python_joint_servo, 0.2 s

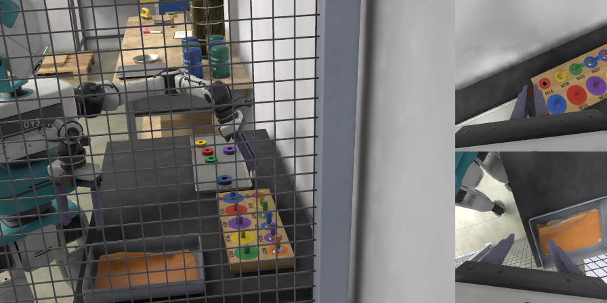R joints 100 18 -89 97 100 -93 -38, 420 -25 989, 0 0 -100, 88 47 0, 90. L joints 55 87 -48 102 71 -81 52, 463 559 968, 33 25 -91, 60 -80 0, 14. Torso joints 351. Base. Camera 1691 -635 1756, -69 61 -40, 68 73 -5
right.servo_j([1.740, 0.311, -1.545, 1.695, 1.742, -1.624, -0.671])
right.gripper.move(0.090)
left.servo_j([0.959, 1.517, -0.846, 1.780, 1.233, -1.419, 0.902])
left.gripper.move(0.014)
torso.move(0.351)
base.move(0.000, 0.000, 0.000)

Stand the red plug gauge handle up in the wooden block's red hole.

left.servo_j([0.972, 1.430, -0.837, 1.729, 1.194, -1.431, 0.849])
left.gripper.move(0.000)
